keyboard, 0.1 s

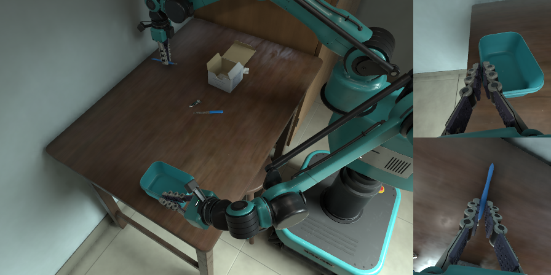R -190 802 1024, 0 100 0, 36 0 93, 10. L -129 763 368, -75 50 44, 46 -8 88, 5. Camera 837, -2 80 60, 100 3 0

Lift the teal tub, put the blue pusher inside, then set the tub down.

R> d1 r19 s9 q1 x3 L> a2 r7 w16 x5
